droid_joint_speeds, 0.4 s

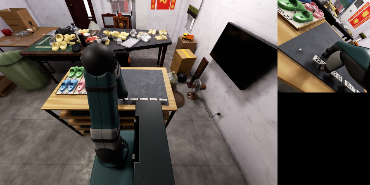R joints 91 23 139 -19 0, 65 -427 45, 0 0 -100, -2 -100 0, 18, tips 15 28 125, 21 60 126, 4 61 126. Torso joints 599. Base. Head -90 50. Camera -60 96 746, 0 -64 -77, -100 0 0

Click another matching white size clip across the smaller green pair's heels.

[-0.01, -0.17, -0.21, 0.38, -0.01, 1.00, 0.004, 0.054, -0.013, -0.002, -0.034, -0.011, 0.000, -0.006, -0.008, 0.000, 0.000, 0.000, 0.000, 0.00, 0.00]
